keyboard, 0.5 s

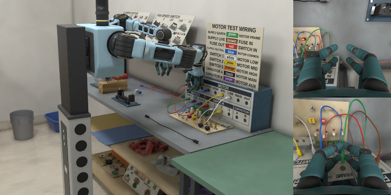R 265 483 1892, -7 99 12, -53 -14 84, 0, tips 18 -4 130, 19 6 130, -19 12 131, -19 -9 131. L 100 419 1998, 0 100 0, -51 0 86, 19, tips 18 18 131, 19 -18 131, -19 -18 131, -19 18 131. Base. Camera 1437, 0 27 96, 100 -1 0

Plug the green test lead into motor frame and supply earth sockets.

R> d12 r1 w8
